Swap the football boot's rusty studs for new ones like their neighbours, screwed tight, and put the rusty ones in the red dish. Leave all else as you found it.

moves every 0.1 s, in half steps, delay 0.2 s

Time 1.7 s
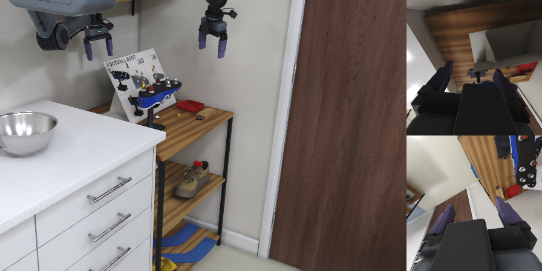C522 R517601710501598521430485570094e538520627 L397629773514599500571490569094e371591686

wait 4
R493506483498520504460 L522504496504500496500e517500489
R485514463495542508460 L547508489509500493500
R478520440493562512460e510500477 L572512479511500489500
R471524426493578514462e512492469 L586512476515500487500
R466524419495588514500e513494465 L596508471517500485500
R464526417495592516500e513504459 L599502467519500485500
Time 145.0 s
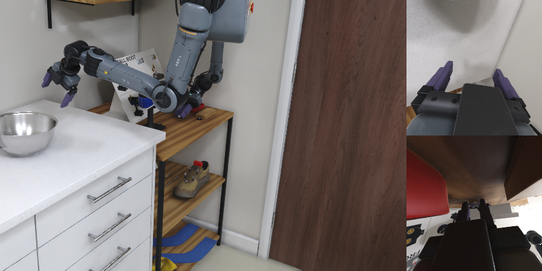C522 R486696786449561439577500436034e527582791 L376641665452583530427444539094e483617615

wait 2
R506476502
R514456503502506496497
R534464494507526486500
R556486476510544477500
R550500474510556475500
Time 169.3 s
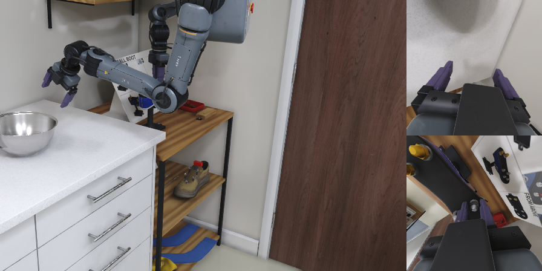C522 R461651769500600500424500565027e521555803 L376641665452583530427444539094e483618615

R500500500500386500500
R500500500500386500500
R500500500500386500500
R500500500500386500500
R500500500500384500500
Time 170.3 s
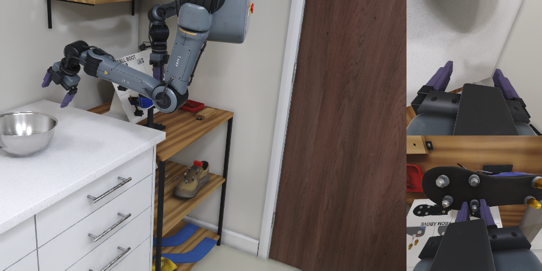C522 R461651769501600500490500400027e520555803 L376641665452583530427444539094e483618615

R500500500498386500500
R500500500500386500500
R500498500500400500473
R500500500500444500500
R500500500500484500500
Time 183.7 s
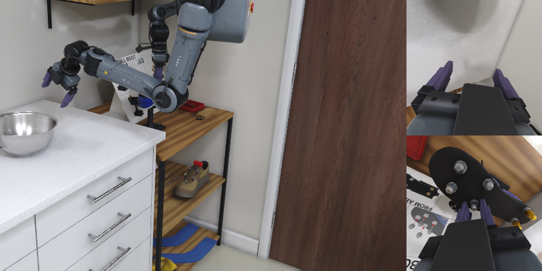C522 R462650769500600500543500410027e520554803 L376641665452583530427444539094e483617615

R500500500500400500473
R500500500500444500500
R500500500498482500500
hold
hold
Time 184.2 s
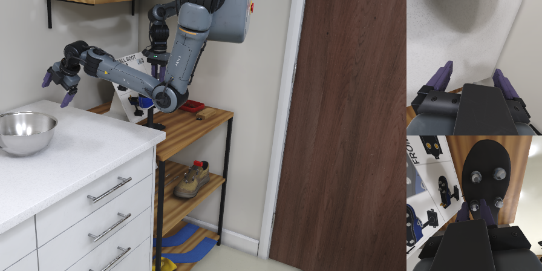C522 R462650769500600500591500458027e520554803 L376641665452583530427444539094e483617615

hold
hold
hold
R500500500500514500500
R500500500502554500500
R500500500502588500500
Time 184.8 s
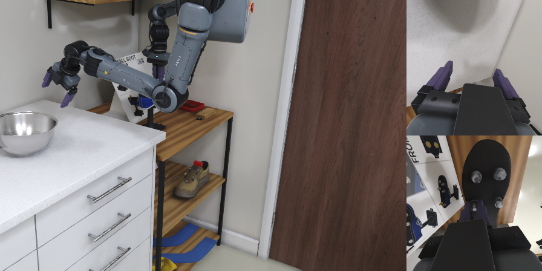C522 R462650769500600500590499457015e520554803 L376641665452583530427444539094e483617615

R500500500500602500500
R500500500500604500500
R500500500500602500500
R500500500500604500500
R500500500502604500500
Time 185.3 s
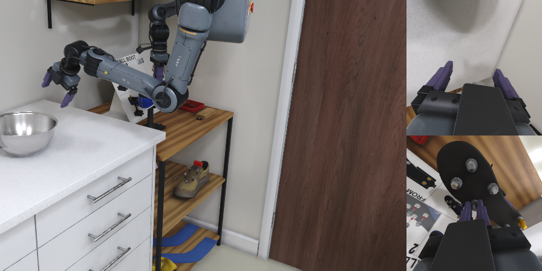C522 R462650769500600500527500404015e520554803 L376641665452583530427444539094e483617615

R500500500502604500500
R500500500500604500500
R500500502500604500500
R500500502500604500500
R500500502500604500500
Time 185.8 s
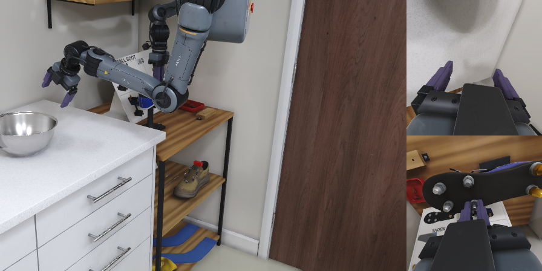C522 R462651769500600500434500425015e521555803 L376641665452583530427444539094e483617615

R500500502500604500500e496498500
R500500502500604498500
R500500502500604500500
R500500502502604500500
R500502502500604498500
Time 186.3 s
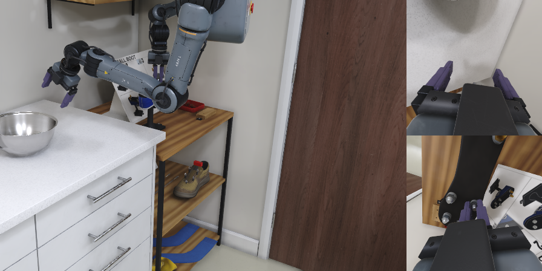C522 R461651769500600500401500514015e521555803 L376641665452583530427444539094e483617615

R500502502500596500500
R502500502502574500500
R502500502500556498500
R502500502500548498500
R502500500500546500500
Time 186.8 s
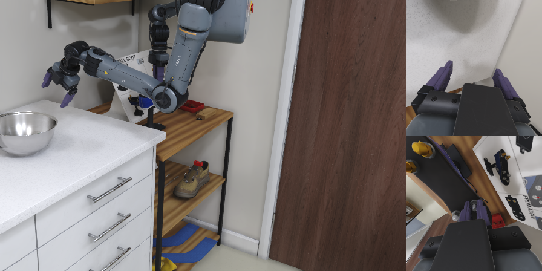C522 R461651769500600500445500583015e521555803 L376641665452583530427444539094e483617615

R502500500500546500500
R502500500500540500500
R500500500500526500500
hold
hold
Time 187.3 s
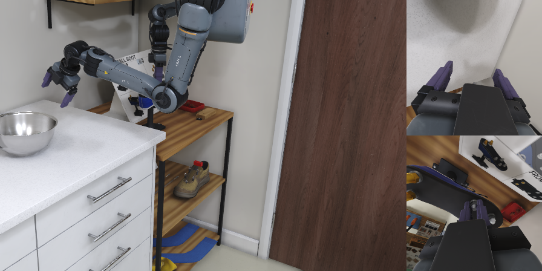C522 R462651769500600500480500598015e521555803 L376641665452583530427444539094e483617615

R500500500500502500511
hold
hold
hold
hold
hold
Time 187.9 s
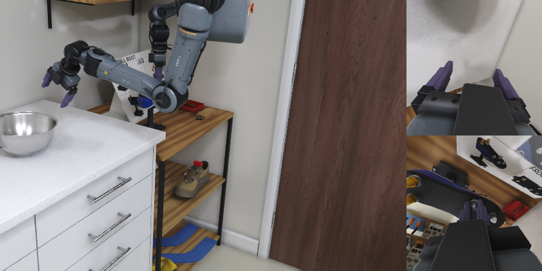C522 R462651769500600500481500598022e521556803 L376641665452583530427444539094e483617615

R500496500500502500500
R500480500
R500462500
R500444500504496502500
R504432496508492507500
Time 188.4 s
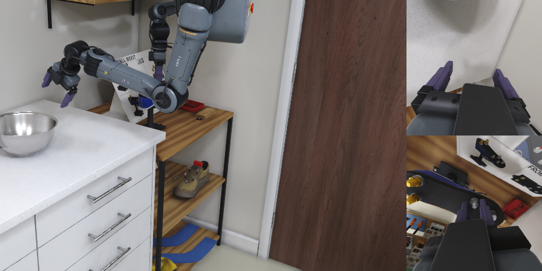C522 R461646769500600500482500598026e521553803 L376641665452583530427444539094e483617615

R509430493513484513500
R513440491517480517540
R511454491515482515540
R507470492511486511540
R502486496506494506540
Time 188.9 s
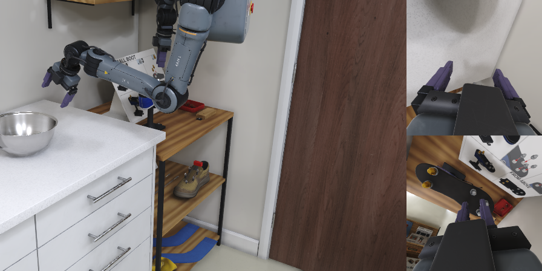C522 R464629767487599511470485594032e526540805 L376641665452583530427444539094e483617615

R502496500502498502540
R500500500500500500533
hold
hold
hold
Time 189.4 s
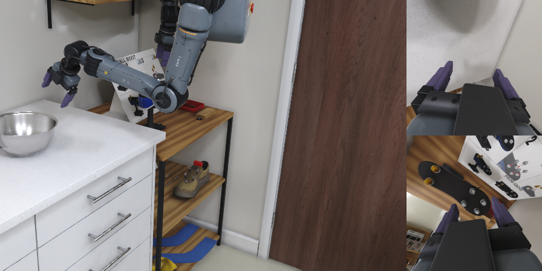C522 R464627767484598513468482593091e527539805 L376641665452583530427444539094e483617615

hold
hold
hold
hold
hold
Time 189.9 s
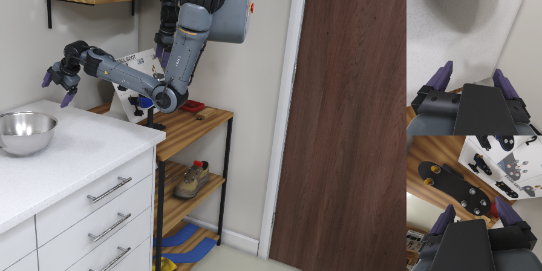C522 R464627767484598513468482593094e527539805 L376641665452583530427444539094e483617615

hold
hold
hold
hold
hold
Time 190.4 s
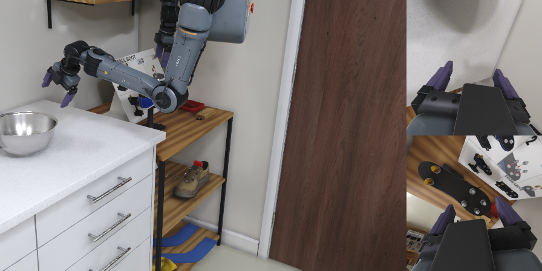C522 R464627767484598513468482593094e526539805 L376641665452583530427444539094e483617615

done
